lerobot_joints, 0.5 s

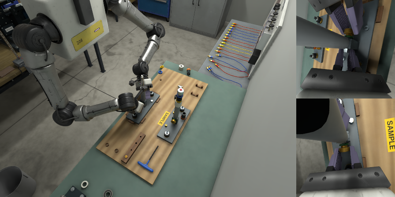R joints 9 14 -30 109 44 -89 -51, 393 -46 63, 0 55 -84, 100 -1 0, 25. L joints 35 38 -84 117 2 -47 -6, 392 32 64, 54 -54 -65, -77 1 -64, 15. Torso joints 469. Base. Camera 754 -534 865, -33 54 -77, 86 51 -1
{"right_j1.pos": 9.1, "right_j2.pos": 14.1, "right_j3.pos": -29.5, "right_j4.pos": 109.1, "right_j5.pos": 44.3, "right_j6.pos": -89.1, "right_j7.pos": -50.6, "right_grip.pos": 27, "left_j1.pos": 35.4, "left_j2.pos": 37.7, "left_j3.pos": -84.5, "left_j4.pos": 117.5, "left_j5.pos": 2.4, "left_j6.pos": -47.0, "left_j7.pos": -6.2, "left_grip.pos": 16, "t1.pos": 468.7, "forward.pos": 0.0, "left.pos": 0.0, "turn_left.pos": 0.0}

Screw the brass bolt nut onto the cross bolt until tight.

{"right_j1.pos": 9.2, "right_j2.pos": 14.2, "right_j3.pos": -29.7, "right_j4.pos": 109.1, "right_j5.pos": 44.6, "right_j6.pos": -89.2, "right_j7.pos": -50.9, "right_grip.pos": 43, "left_j1.pos": 35.6, "left_j2.pos": 37.6, "left_j3.pos": -84.4, "left_j4.pos": 117.4, "left_j5.pos": 2.5, "left_j6.pos": -47.1, "left_j7.pos": -6.2, "left_grip.pos": 9, "t1.pos": 468.8, "forward.pos": 0.0, "left.pos": 0.1, "turn_left.pos": 0.0}
